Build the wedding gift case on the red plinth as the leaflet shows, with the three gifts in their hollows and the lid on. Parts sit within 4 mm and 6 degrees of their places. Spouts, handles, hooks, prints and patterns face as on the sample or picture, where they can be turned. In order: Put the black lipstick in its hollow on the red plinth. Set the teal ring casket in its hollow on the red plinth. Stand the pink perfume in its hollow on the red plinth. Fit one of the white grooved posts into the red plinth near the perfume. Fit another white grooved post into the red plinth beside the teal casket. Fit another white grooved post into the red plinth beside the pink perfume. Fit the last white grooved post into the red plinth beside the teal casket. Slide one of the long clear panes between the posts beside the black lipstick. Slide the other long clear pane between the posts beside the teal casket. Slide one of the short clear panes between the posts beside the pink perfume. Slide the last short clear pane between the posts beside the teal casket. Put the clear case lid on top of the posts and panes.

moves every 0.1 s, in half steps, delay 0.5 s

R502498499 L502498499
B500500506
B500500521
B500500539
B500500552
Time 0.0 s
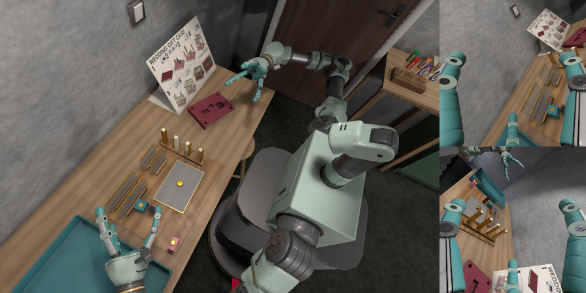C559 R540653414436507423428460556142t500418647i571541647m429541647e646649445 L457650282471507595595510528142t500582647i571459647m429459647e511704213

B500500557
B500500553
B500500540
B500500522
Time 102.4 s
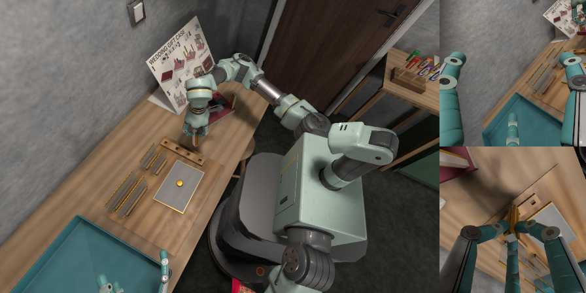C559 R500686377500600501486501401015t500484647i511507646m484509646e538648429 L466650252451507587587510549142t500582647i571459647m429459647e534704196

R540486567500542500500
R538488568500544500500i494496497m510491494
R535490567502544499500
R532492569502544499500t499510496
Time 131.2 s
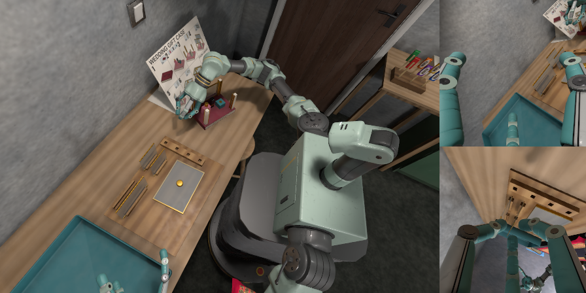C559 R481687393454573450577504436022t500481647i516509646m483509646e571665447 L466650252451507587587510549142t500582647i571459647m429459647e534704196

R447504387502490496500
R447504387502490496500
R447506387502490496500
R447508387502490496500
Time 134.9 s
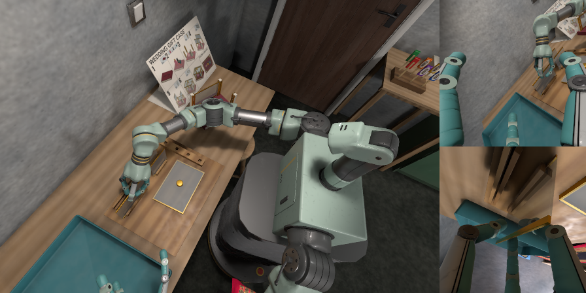C559 R444706315476581446589497455022t500481647i516509646m483509646e515668388 L466650251451507587587510549142t500582647i571459647m429459647e534704196

Rt500501499i496497500m504497500
Rt500500499i501500500m505497500
Rm505496499
Rm506496499
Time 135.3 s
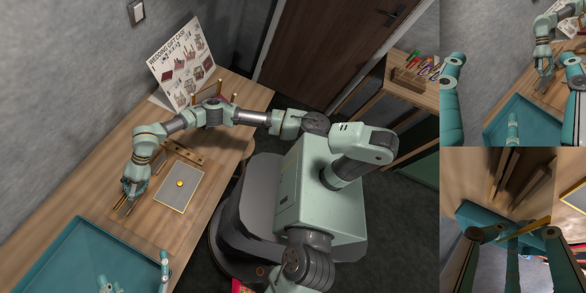C559 R444706315476581446589497455011t500489647i512507646m487507647e515668388 L466650251451507587587510549142t500582647i571459647m429459647e534704196

Rt500507497i491495496m507495496
Rt500514493i483490491m513491491
Rt500518489i479487486m517488485
Ri484489489
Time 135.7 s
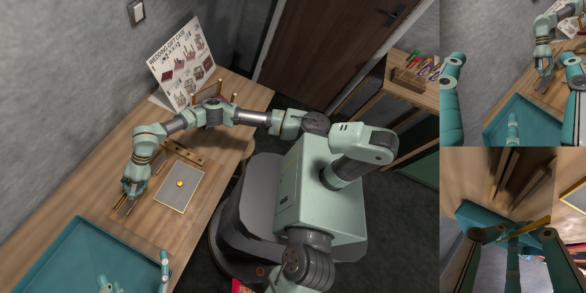C559 R444706315476581446589497455006t500489647i510506647m491506647e515668388 L466650251451507587587510549142t500582647i571459647m429459647e534704196

Rt500517490m517488486
Rt500516491i485489489m517487487
Rm516487487
hold
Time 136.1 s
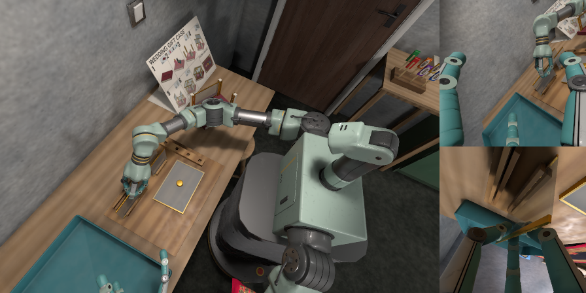C559 R444706315476581446589497455000t500491647i506505645m494505646e515668388 L466650251451507587587510549142t500582647i571459647m429459647e534704196

R503494501
R503480501
R504462502i486488489m516486487
R506448503
R514442508
R538446524502502499500
R562452542502506499500
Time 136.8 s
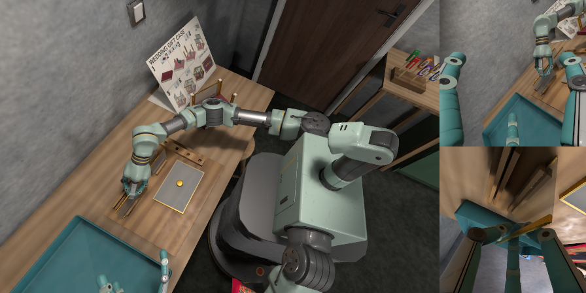C559 R444706315476581446589497455000t500491646i506505645m494504646e515668388 L466650251451507587587510549142t500582647i571459647m429459647e534704196

R583458558502508499500i486487490m515486488
R593462566502508499500
R594464572502508499500
R591466576501508497500
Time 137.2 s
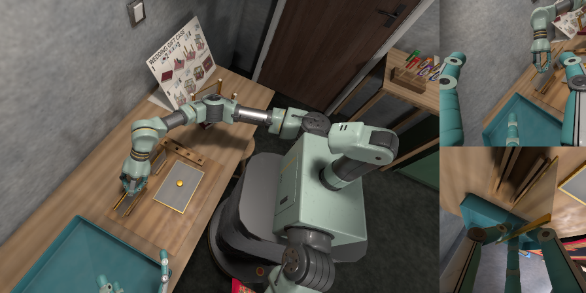C559 R445697315475581446589497455000t500491646i506504645m494504646e514664389 L466650251451507587587510549142t500582647i571459647m429459647e534704196

R589468580501508497500t499517490i487487489m515485487e555496581
R587468581501510497500
R587470584502510499500
R583470586502510499500
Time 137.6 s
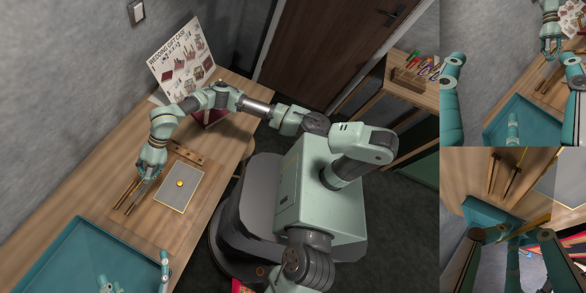C559 R459690326473582449587498451000t500491646i506504645m494504646e520661404 L466650252451507587587510549142t500582647i571459647m429459647e534704196

R581472589502508499500
R579472590502508499500
R577474594502508499500t499518490i488487490m514485488
R575474595502510499500
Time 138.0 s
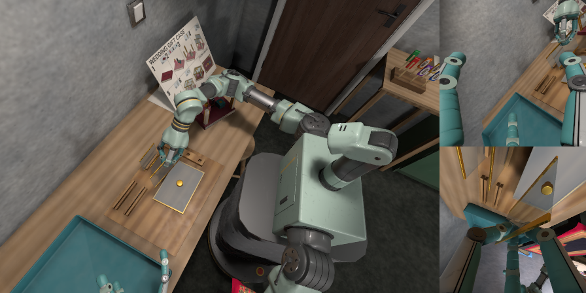C559 R476684341470582451583498445000t500490647i506504645m494503646e531660420 L466650252451507587587510549142t500582647i571459647m429459647e533704196

R570476595502510499500
R569476596502510499500
R568478599502510499500
R565478601502508499500t499518490i489487491m513485488
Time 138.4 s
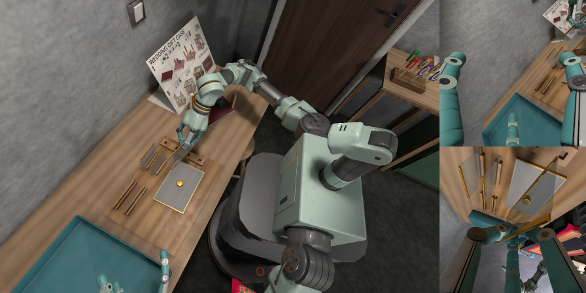C559 R490679357467583454580498440000t500490647i506504645m494503646e546658435 L466650252451507587587510549142t500582647i571459647m429459647e533704196

R561478603500508500500
R557480604500510500500
R556482606500510500500
R553482606502510499500t499519489i490487491
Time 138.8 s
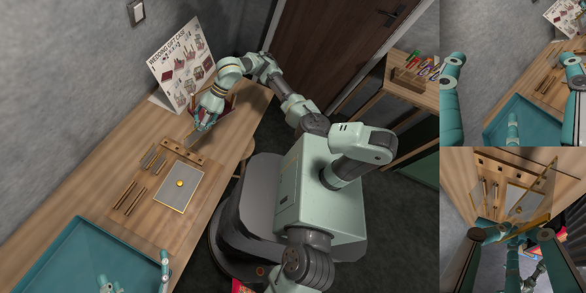C559 R503675375465583457576499435000t500490647i506504645m494503646e565655446 L466650252451507587587510549142t500582647i571459647m429459647e533704196

R548484609502510499500
R545488608502510499500
R541494604501508502500
R533498592501508502500
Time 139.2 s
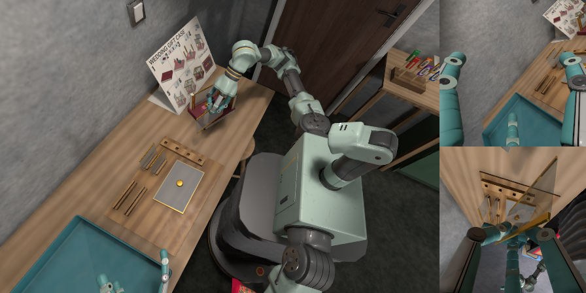C559 R514672395462583460572499430000t500490647i506503645m494503646e588652452 L466650252451507587587510549142t500582647i571459647m429459647e533704196

R522508564
R511518535502504499500
R504516511t499519489i491487492m512484489
hold
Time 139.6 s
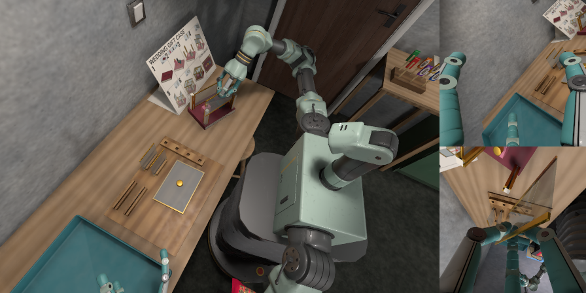C559 R523670415460584463567499426000t500490647i506503645m494503646e607648453 L466650252451507587587510549142t500582647i571459647m429459647e533704196

R502498499
Rt499519489
Rt499519489i492487492
Rt499519489
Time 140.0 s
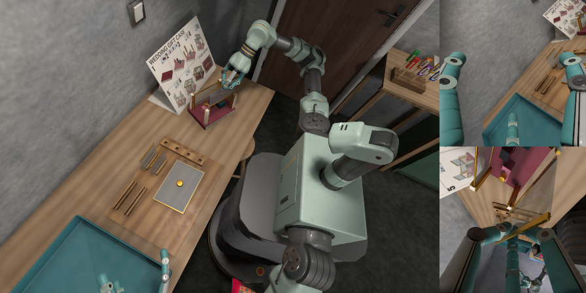C559 R526672427458584464565500424000t500490647i506503645m494503646e617646452 L466650252451507587587510549142t500582647i571459647m429459647e533704196

Rt499519489
R501498497t499519489
R500498496t499519489
Rt499519489i492486492m512485489
Rt498519489
Rt498519488
Rt498520488i493486492
Rt498520488
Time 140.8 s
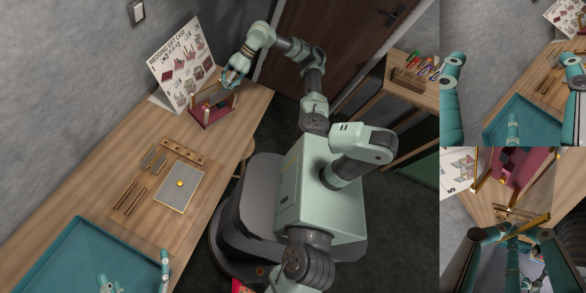C559 R526672427458584465565500424000t500490647i506503645m494503646e617646452 L466650252451507587587510549142t500582647i571459647m429459647e533704196

R503498498t498520488
R502500496503500501500t498520488
R504502495505500501500t498520488
R502502496505502501500t498520488
R502502496t498520488
Rt498520488
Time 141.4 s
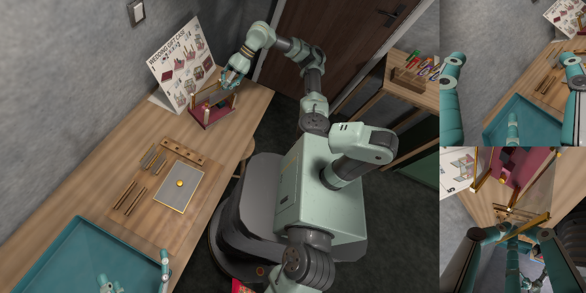C559 R526672427458584465565500424000t500490647i506503645m494503646e617646452 L466650252451507587587510549142t500582647i571459647m429459647e533704196

Rt498520488
Rt498520488
Rt498520488
Rt498520488
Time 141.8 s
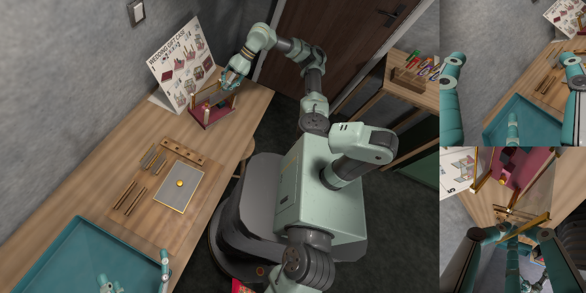C559 R526673426458584467564502423000t500490647i506503645m494503646e617646452 L466650252451507587587510549142t500582647i571459647m429459647e533704196

R502498499t498520488
R501502502t498520488
R501504502t498520488i494486493
R500506500t498520488
R501504497t498520488
R502504496501500502500t498520488
R503504498499500503500t498520488
R504504500498500504500t498520488
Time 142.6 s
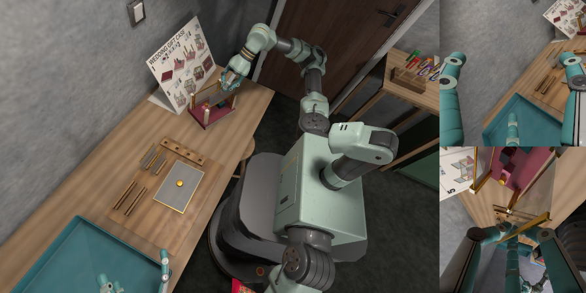C559 R526674426458584467564502423000t500490647i506503645m494503646e618646452 L466650252451507587587510549142t500582647i571459647m429459647e533704196

R505506501498500504500t498520488
R506508503498500504500t498520488
R505508501498500504500t498520488
Rt498520488
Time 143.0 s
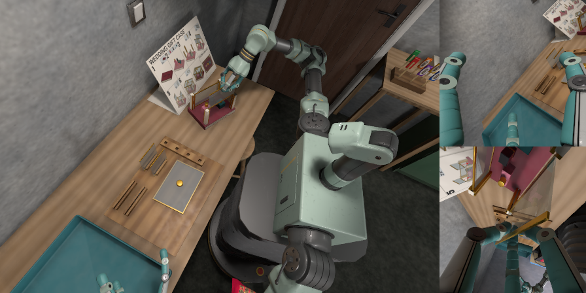C559 R526675426457584467564503423000t500490647i506503645m494503646e618646452 L466650252451507587587510549142t500582647i571459647m429459647e533704196

R503500501t498520488
Rt498520488
Rt498520488
Rt498520488
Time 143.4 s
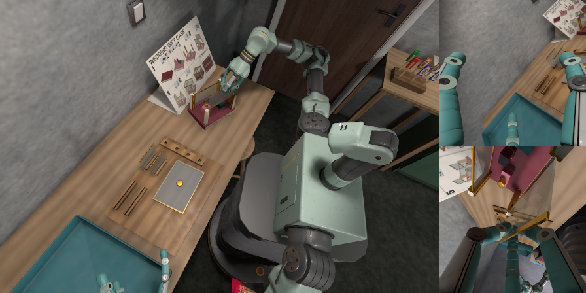C559 R526677426456583466564503423000t500490647i506503645m494503646e621645451 L466650252451507587587510549142t500582647i571459647m429459647e533704196

R502504499t498520488
R503514498t498520488
R502530496t498520488
R502542496t498520488
R502552499t498520488
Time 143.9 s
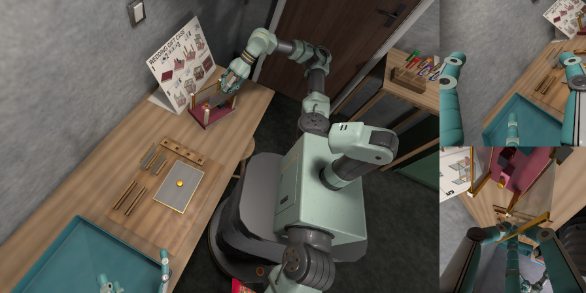C559 R526678427455582466564503423000t500490647i506503645m494503646e622645451 L466650252451507587587510549142t500582647i571459647m429459647e533704196

R503556501t500518490i482490487m518490486
R503560501
R502560499
R502552499
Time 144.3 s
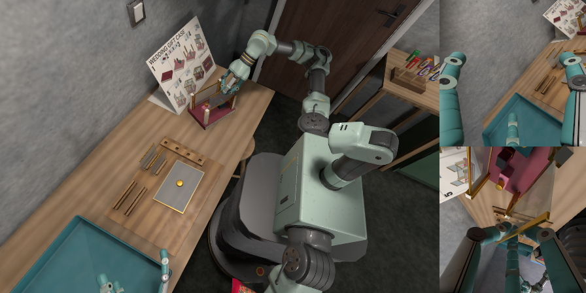C559 R527680426455582466564503423000t500490647i506503645m494503646e623644450 L466650252451507587587510549142t500582647i571459647m429459647e533704196

R502538499
R502526499
R503518498
R503510498
